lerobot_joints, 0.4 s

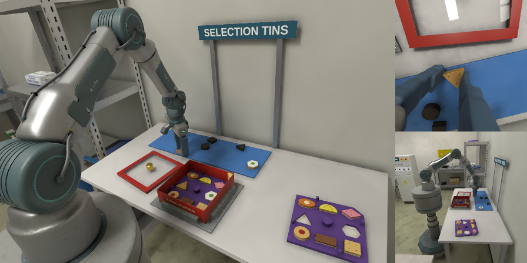R joints -1 55 92 7 30 37, 641 27 23, 5 6 -100, 67 74 8, 37. Torso joints 231. Base. Camera -177 -444 611, 80 37 -48, 36 -93 -11
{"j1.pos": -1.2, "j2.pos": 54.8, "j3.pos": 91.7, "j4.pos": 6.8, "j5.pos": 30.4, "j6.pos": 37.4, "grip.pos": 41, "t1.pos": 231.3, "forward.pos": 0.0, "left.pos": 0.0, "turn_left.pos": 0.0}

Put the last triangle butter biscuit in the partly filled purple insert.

{"j1.pos": -1.1, "j2.pos": 52.9, "j3.pos": 92.3, "j4.pos": 6.5, "j5.pos": 31.6, "j6.pos": 37.7, "grip.pos": 37, "t1.pos": 231.3, "forward.pos": -0.2, "left.pos": 0.3, "turn_left.pos": 0.0}
